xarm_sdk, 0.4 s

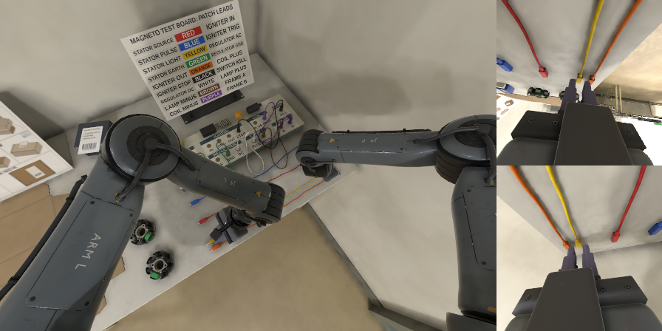R 499 -328 38, 27 -54 -79, 90 44 0, 15. L 275 95 39, -27 54 -79, -89 -45 0, 15. Base. Head -3 66. Camera 219 -3 736, 40 -2 -92, -5 -100 0
right.set_servo_cartesian([498.7, -327.6, 38.4, 179.8, 37.4, 115.9])
right.set_gripper_position(135)
left.set_servo_cartesian([275.2, 95.2, 38.7, -180.0, 37.5, -63.2])
left.set_gripper_position(135)
base.move(0.0, 0.0, 0.0)
head.move(-3.0, 66.4)

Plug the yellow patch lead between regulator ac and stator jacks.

right.set_servo_cartesian([504.3, -338.7, 19.8, 180.1, 42.0, 116.0])
left.set_servo_cartesian([269.2, 106.0, 19.4, -179.5, 42.0, -62.2])
head.move(-3.1, 66.4)
